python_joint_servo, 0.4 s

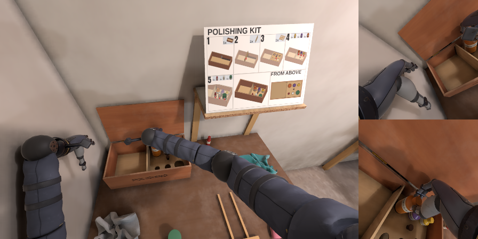R joints 51 -2 -69 56 8 -66 61, 641 36 152, 5 -10 -99, 100 0 5, 19, tips 15 29 124, 24 64 125, 6 63 125, -10 43 56, -22 41 51. L joints 15 13 8 113 15 -93 -2, 529 306 278, 0 0 -100, -100 0 0, 96, tips 15 12 123, 21 -106 124, 4 -106 125, -13 -107 122, -28 -104 102. Torso joints 894. Base. Head -10 44. Camera 131 -14 809, 71 -12 -70, -17 -99 0
right.servo_j([0.885, -0.031, -1.211, 0.976, 0.145, -1.145, 1.073])
right.gripper.move(0.019)
right.move_thumb(0.015, 0.029, 0.124)
right.move_index(0.024, 0.064, 0.125)
right.move_middle(0.006, 0.063, 0.125)
right.move_ring(-0.010, 0.043, 0.056)
right.move_little(-0.022, 0.041, 0.051)
left.servo_j([0.267, 0.229, 0.147, 1.975, 0.266, -1.619, -0.043])
left.gripper.move(0.096)
left.move_thumb(0.015, 0.012, 0.123)
left.move_index(0.021, -0.106, 0.124)
left.move_middle(0.004, -0.106, 0.125)
left.move_ring(-0.013, -0.107, 0.122)
left.move_little(-0.028, -0.104, 0.102)
torso.move(0.894)
base.move(0.000, 0.000, 0.000)
head.move(-0.166, 0.770)

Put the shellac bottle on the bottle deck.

right.servo_j([0.911, -0.026, -1.279, 0.961, 0.187, -1.126, 1.117])
right.gripper.move(0.004)
right.move_thumb(0.017, 0.050, 0.117)
right.move_index(0.022, 0.051, 0.120)
right.move_middle(0.006, 0.052, 0.120)
right.move_ring(-0.010, 0.043, 0.055)
right.move_little(-0.021, 0.041, 0.051)
left.servo_j([0.267, 0.229, 0.148, 1.977, 0.266, -1.621, -0.042])
